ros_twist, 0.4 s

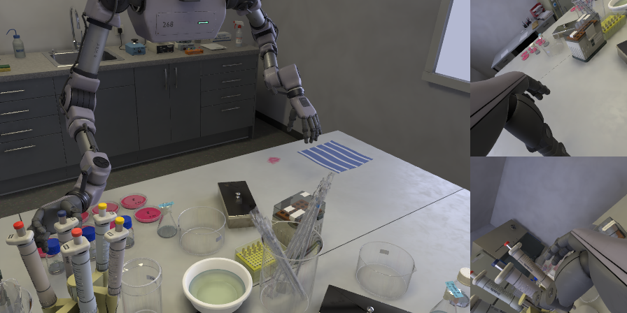R 508 -508 238, 100 -1 4, -1 -100 5, 56, tips 15 11 124, 24 83 125, 5 82 125, -14 82 122, -35 80 110. L 250 374 203, 0 0 -100, -100 0 0, 96, tips 15 12 123, 26 -105 124, 5 -106 125, -16 -106 122, -40 -102 103. Base. Camera 1335 -576 802, -76 47 -44, 51 86 4

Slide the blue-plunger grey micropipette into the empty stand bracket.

right_twist: {linear: {x: -0.066, y: 0.001, z: 0.033}, angular: {x: 0.00, y: 0.00, z: 0.00}}
right_gripper: {position: 0.085}
right_thumb: {thumb_x: 0.000, thumb_y: -0.025, thumb_z: 0.000}
right_index: {index_x: 0.002, index_y: 0.026, index_z: 0.000}
right_middle: {middle_x: 0.000, middle_y: 0.025, middle_z: 0.000}
right_ring: {ring_x: -0.003, ring_y: 0.026, ring_z: 0.000}
right_little: {little_x: -0.004, little_y: 0.021, little_z: -0.006}
left_twist: {linear: {x: 0.000, y: 0.000, z: 0.000}, angular: {x: 0.00, y: 0.00, z: 0.00}}
left_gripper: {position: 0.096}
left_thumb: {thumb_x: 0.000, thumb_y: 0.000, thumb_z: 0.000}
left_index: {index_x: 0.000, index_y: 0.000, index_z: 0.000}
left_middle: {middle_x: 0.000, middle_y: 0.000, middle_z: 0.000}
left_ring: {ring_x: 0.000, ring_y: 0.000, ring_z: 0.000}
left_little: {little_x: 0.000, little_y: 0.000, little_z: 0.000}
cmd_vel: {linear: {x: 0.000, y: 0.000}, angular: {z: 0.000}}
